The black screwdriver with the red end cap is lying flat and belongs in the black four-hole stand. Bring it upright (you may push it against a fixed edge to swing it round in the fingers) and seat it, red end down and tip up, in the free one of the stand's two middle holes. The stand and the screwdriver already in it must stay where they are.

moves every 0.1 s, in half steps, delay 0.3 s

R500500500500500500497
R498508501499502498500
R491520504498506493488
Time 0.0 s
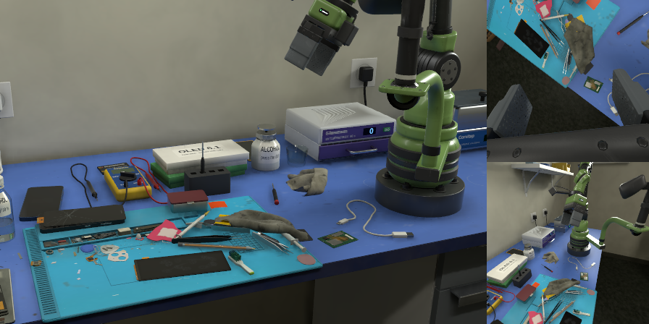C520 R526557529454589492540528587094

R480544513495516486500
R467572522493526478490
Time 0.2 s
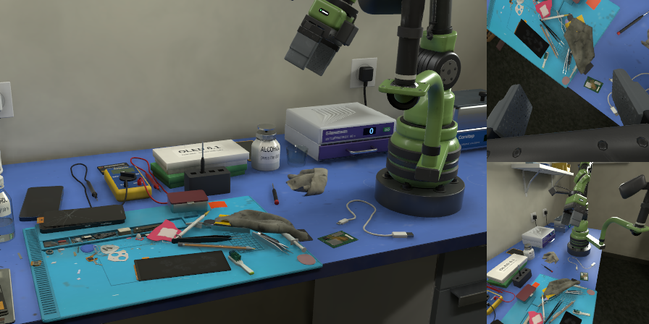C520 R526557529454589492540528587091

R460596533491536473500
R455612544489542470490
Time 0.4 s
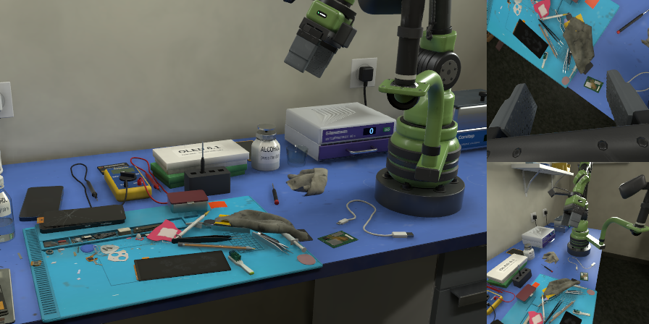C520 R525559529457590492543528586082

R459620555487548470500
R463624563485552471490
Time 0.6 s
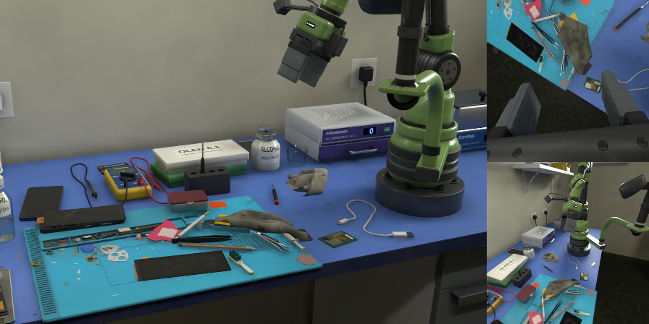C520 R522565531462592493550527582072

R473624571486556474500
R480622577488558476491
